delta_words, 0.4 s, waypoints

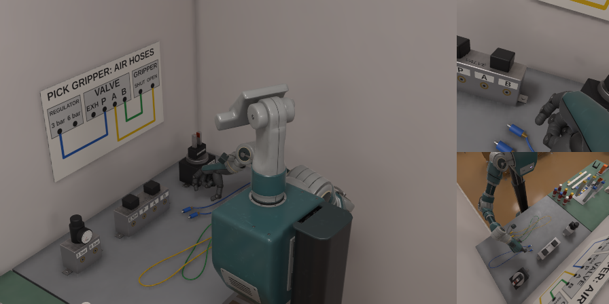R -75 1145 1712, -31 92 -25, -73 -7 68, 39, tips 15 10 116, 15 84 116, 6 44 74, -10 40 66, -21 39 60. Base. Camera 1224, 0 50 87, 100 0 0

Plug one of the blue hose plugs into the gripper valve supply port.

R left 23 down 74 near 26 tipaway 1 cw 5 open 1t500500500i500500501m500500500r500500500l500500500 B500500500
